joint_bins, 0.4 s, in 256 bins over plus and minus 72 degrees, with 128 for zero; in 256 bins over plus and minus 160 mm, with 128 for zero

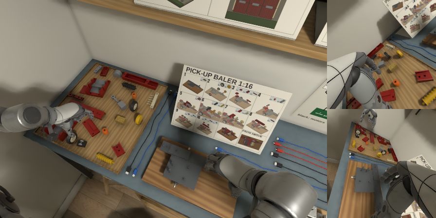R joints 48 52 -43 137 73 -73 11, 487 -79 221, -1 0 -100, 29 96 0, 85, tips 10 1 134, 25 101 136, 6 102 135, -11 102 131. L joints -5 129 -55 138 -31 -25 143, 358 448 173, 1 -1 -100, -100 -7 0, 54, tips 11 -2 134, 16 -98 136, 6 -47 81, -11 -43 72. Torso joints 807. Base. Camera 274 -42 852, 42 35 -84, 61 -79 -2

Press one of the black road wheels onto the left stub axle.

112 123 116 119 108 138 117 135 130 139 128 128 118 128 128 116 128 128 117 128 136 119 103 115 107 124 146 108 128 123 128 128 134 128 128 128 127 128 128 128 128 128 128 128
